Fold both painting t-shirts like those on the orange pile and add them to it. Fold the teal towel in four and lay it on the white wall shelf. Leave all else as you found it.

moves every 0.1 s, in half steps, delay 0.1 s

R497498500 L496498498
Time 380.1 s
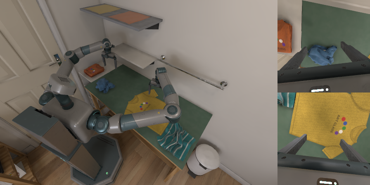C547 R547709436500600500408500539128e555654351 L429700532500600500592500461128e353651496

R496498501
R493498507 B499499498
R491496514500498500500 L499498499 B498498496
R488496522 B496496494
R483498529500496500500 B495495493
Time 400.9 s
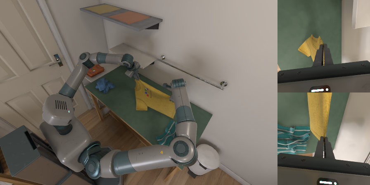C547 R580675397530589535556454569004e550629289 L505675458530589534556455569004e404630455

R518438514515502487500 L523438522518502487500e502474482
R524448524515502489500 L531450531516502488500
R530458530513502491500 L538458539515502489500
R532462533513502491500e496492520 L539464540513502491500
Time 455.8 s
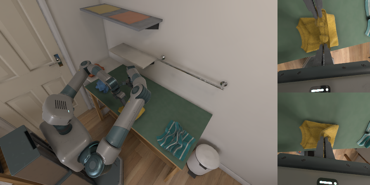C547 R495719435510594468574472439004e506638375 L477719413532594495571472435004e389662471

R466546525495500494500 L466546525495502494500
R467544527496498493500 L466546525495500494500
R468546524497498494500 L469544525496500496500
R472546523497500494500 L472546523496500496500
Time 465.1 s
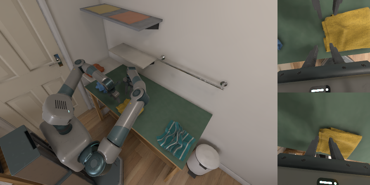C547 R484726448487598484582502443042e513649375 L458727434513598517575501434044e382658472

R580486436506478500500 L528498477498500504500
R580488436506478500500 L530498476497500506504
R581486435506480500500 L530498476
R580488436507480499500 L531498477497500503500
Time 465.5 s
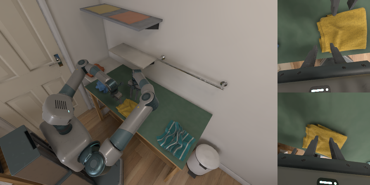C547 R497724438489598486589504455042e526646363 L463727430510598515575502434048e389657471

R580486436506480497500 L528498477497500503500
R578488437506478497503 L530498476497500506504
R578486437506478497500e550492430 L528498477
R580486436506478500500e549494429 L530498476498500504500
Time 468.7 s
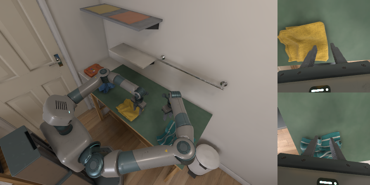C547 R565717382500600500588500548045e558650297 L504734408494600505575508434052e435663448

L497532500
L497534500
L497534500
L497534500
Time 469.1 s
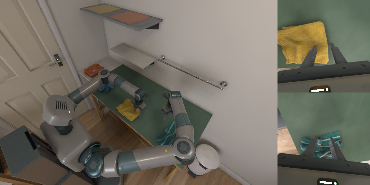C547 R565717382500600500588500548045e558650297 L504740408494600505575508434052e435666448

L497534500
L497532500
L499522499
hold
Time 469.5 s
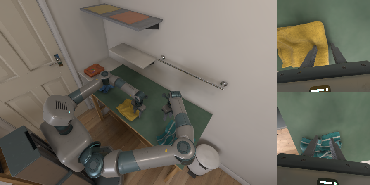C547 R565717382500600500588500548045e558650297 L504746408494600505575508434052e435670449

hold
hold
hold
L496500501503500503496
L494500503507500507491
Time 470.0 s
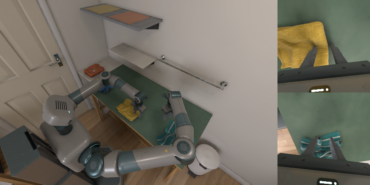C547 R565717382500600500588500548045e558650297 L504746408493600505575508434048e436670448

L493502504508500509500
L493502504508500509495
L493500507508500509500
L493500504508500509493
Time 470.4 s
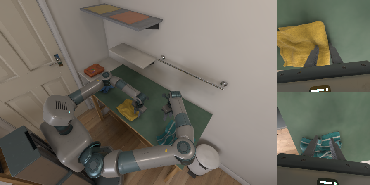C547 R565717382500600500588500548045e558650297 L503746409488599510574516435038e439669445

L491500505507500507500
L493500504507500505496e509492489
L493498507
L491498505504500504494
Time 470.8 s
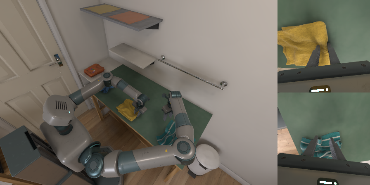C547 R565717382500600500588500548045e558650297 L502746409484598514574521436028e441667443

L491500505504500504500
L493500504504500504495
R499498501 L493498504
L493498504500500500494
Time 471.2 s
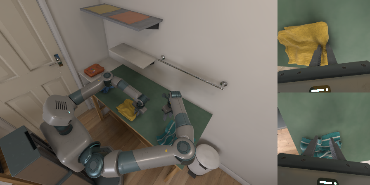C547 R565717382500600500588500548045e558650297 L501746410481597516573525436018e441667442

L491498505
L491498505500500500493
L491498505500500500493
L493500504
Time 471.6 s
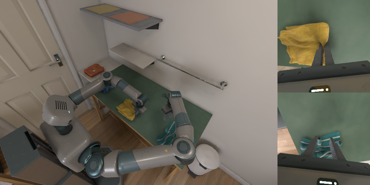C547 R565717382500600500588500548045e558650297 L500745411481597516573525436008e441666443

hold
hold
hold
hold
L493480504499500499500
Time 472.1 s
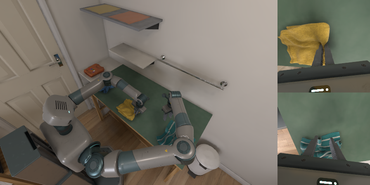C547 R565717382500600500588500548045e558650297 L500745411481597516573525436008e440666444

L491460508
L490442509497500497500
L488436508
R496496498 L488436508497500497500
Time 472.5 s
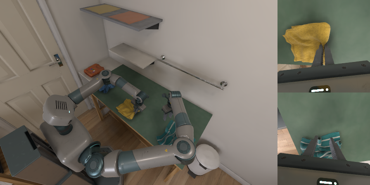C547 R565717383500600500588500548045e558650297 L499738413483597515573523436007e437662445

L488436508497500497500
L481434515496500496500
L473432521496500496500
L466430525495500494500
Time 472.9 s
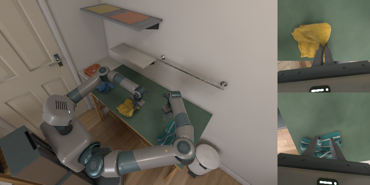C547 R565717382500600500588500548045e558650297 L496727415485598513574520435007e432656448

L465432527495500494500
L465430527495500494500
L465432529495500494500
L463440531496500496500e449470524
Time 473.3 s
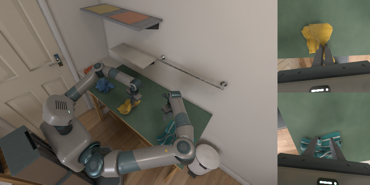C547 R565717382500600500588500548045e558650297 L491715420489599510574515435007e423650454

L462450532496500496500
L459456532496500496500
L459458532495500494500
L459460532495500494500
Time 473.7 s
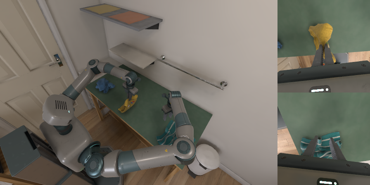C547 R565717382500600500588500548045e558650297 L484707425492599507574511434007e413646458

L460460533495500494500
L460458533496500496500
L460458533496500496500
L462456532496498496500
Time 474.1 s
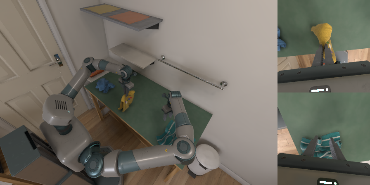C547 R565717382500600500588500548045e558650297 L478700431495600504575506434007e404645462

L463456534496496496500
L463456534496494496500e451486512
L463456534496494496500e449474506
L463454534496494496500e445462501
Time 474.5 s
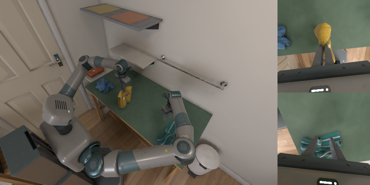C547 R565717382500600500588500548045e558650297 L472693437498600502577503436007e394642464

L464456535497492497500e448468502
L465464539499484496500e452480503
L465474545502474496500
L466480549503466494500
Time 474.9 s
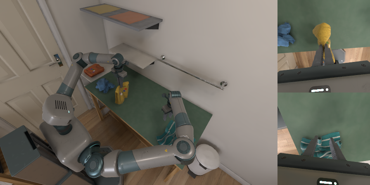C547 R564717382500600500588500548045e558650297 L466687444500600500582500443007e385637465

L465480551503462494500
L465480551503462494500
L465480551504464496500
L466482549504464496500
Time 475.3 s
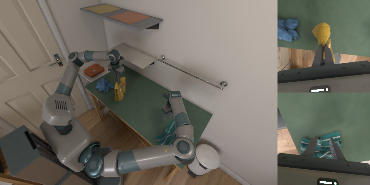C547 R564717383500600500588500548045e558650297 L460683453503600503593498462007e377637466

L466480549504462496500
L466480549503462494500e460494501
L468480548503464494500e465494500
L476486533502476496500e476496500
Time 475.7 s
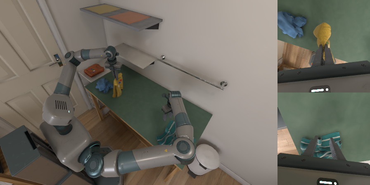C547 R564717383500600500588500548045e558650297 L455680462505600506599496483007e370636466

hold
hold
hold
hold
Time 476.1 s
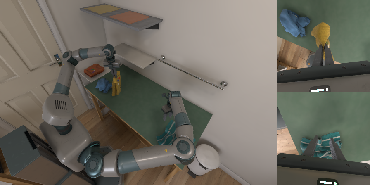C547 R564717383500600500588500548045e558650297 L453680464505600506599495488007e368635466

L499498499
hold
hold
hold
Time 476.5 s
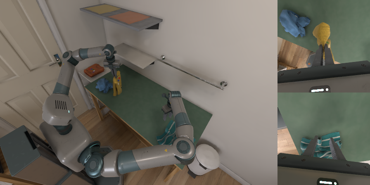C547 R564717383500600500588500548045e558650297 L453680464505600506599495488007e368635466

hold
hold
hold
hold
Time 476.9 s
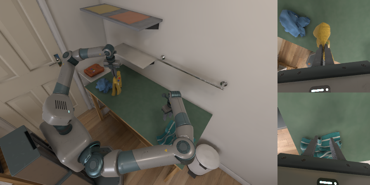C547 R564717383500600500588500548045e558650297 L453680464505600506599495488007e368635466

hold
hold
hold
hold
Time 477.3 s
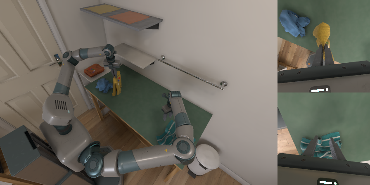C547 R564717383500600500588500548045e558650297 L453680464505600506599495488007e368635466

hold
hold
hold
hold
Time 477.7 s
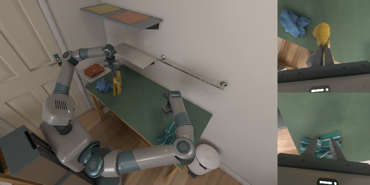C547 R564717383500600500588500548045e558650297 L453680464505600506599495488007e368635466

hold
hold
hold
hold
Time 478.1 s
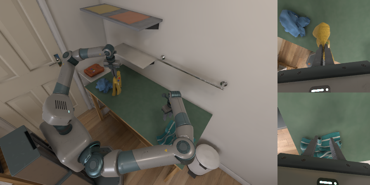C547 R564717383500600500588500548045e558650297 L453680464505600506599495488007e368635466

hold
hold
hold
hold
hold
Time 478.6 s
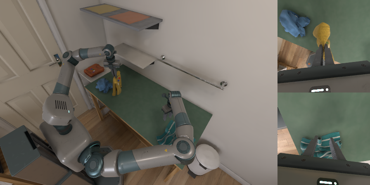C547 R564717383500600500588500548045e558650297 L453680464505600506599495488007e368635466

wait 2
B501505500
B502517500
B503533500
B504547499
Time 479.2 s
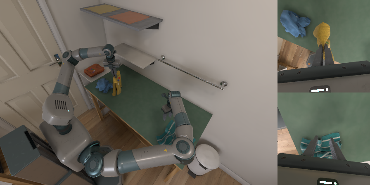C547 R562718385500600500588500548045e553650302 L452679466505600507599496488007e363635471

B506556499
B506559500
B506556500
B505549500
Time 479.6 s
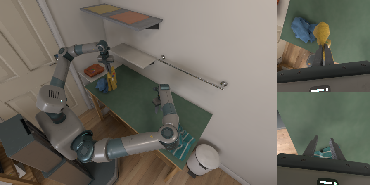C547 R545717403500600500588500548045e537650320 L434680485506600506599495488007e347635489

B504539499
B503525500
B501510500
hold
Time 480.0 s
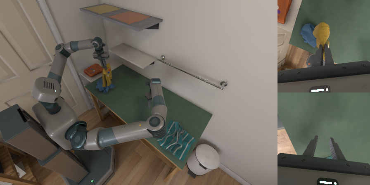C547 R535717414501600500588500548045e529650328 L424680496506600506599495488007e339635498

hold
hold
L493500504500498500500
hold
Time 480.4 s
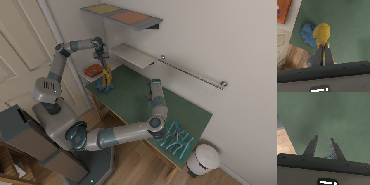C547 R536717413500600500588500548045e529650328 L425679494505600506599495488007e339635497

hold
hold
hold
hold
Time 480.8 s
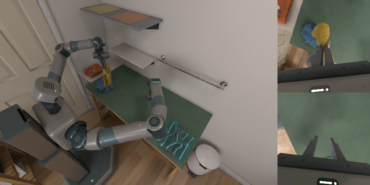C547 R535717413500600500588500548045e529650328 L424680495505600506599495489007e339635497

hold
hold
hold
hold
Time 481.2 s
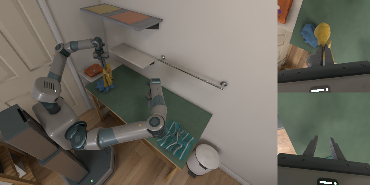C547 R536717413500600500588500548045e529650328 L425680495505600506599495489007e339635497

hold
hold
hold
hold
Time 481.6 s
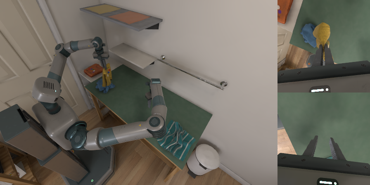C547 R536717413500600500588500548045e529650328 L425680495505600506599495489007e339635497

hold
hold
hold
hold
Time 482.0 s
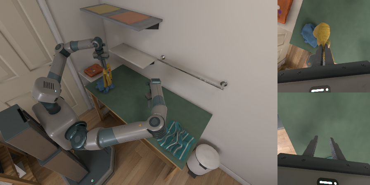C547 R536717413500600500588500548045e529650328 L425680495505600506599495489007e339635497

hold
hold
hold
hold
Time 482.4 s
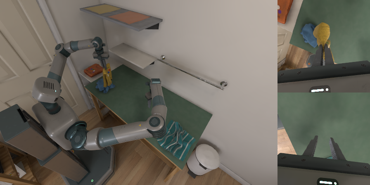C547 R536717413500600500588500548045e529650328 L425680495505600506599495489007e339635497

hold
hold
hold
hold
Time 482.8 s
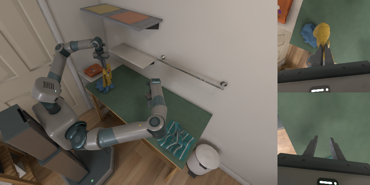C547 R536717413500600500588500548045e529650328 L425680495505600506599495489007e339635497

hold
hold
hold
hold
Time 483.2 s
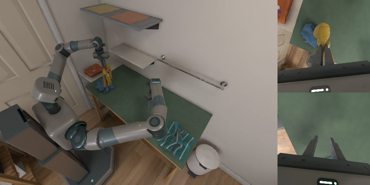C547 R536717413500600500588500548045e529650328 L425680495505600506599495489007e339635497

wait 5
L496498504501498499500
L486498523503490494500
L476496548505482488500
L468496566507476483500
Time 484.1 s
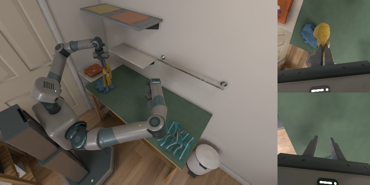C547 R536717413500600500588500548045e529650328 L424680497507599508599494492007e336636498

L464496573509474481500
L464496573509474481500
L465494572511474482500
L465494572511474482500e446516500
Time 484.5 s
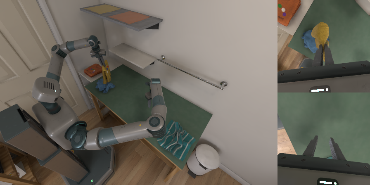C547 R535717413500600500588500548045e529650328 L418679509516598514598483506007e325640499

L465494572511474482500
L464494573509472481500
L464494573509472481500
L465494575509474481500
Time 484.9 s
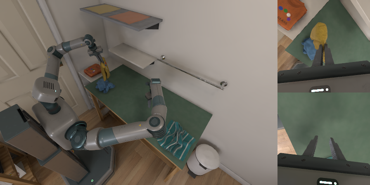C547 R535717413500600500588500548045e529650328 L412679522524595523594472520007e315644499

L465494572509474483500
L465494572509474483500
L464494573509474481500
L465494572508476479500
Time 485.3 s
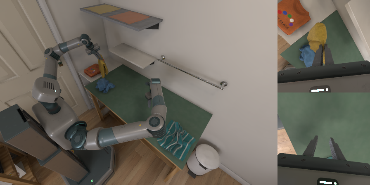C547 R535717413500600500588500548045e529650328 L406678535529590531586461533007e308648498

L463496569507478481500e459522494
L464496568505480479500e462520494
L465498566505482479500
L464498568505482479500
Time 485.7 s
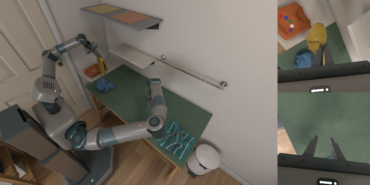C547 R535717413500600500588500548045e529650328 L400678548535585538576450542007e300652497

L465498566504482480500
L464498568504482480500
L463496566504482478500
L463496566504482478500
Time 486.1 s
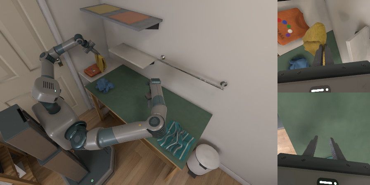C547 R535717413500600500588500548045e529650328 L394678560541580544565441548007e295657496

L463496566505482479500
L465496566505482479500
L467498568505482479500
L475498571505486482500
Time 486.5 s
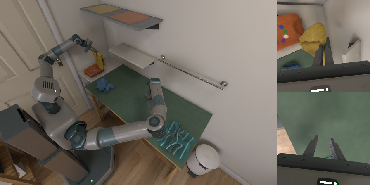C547 R535717413500600500588500548045e529650328 L388678572546573550551432553007e290661495

L483498574508492488500e511502506
L490500576508496490500
L495500578507498493500
L495502578507498493500
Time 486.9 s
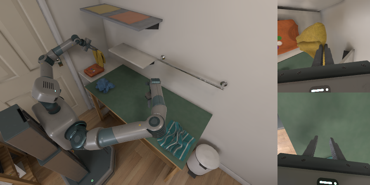C547 R535717413500600500588500548045e529650328 L385678585548568555543427553007e292661496

L496502573507498493500
L495500551
L497498524
hold
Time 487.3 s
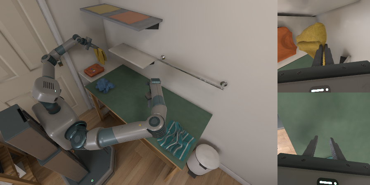C547 R535717413500600500588500548045e529650328 L384679597550565557540424551007e296662498

hold
L500496497501500499500
hold
hold
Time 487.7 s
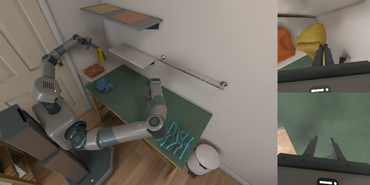C547 R535717413500600500588500548045e529650328 L384679597550564558540424551007e296662498

hold
hold
hold
hold
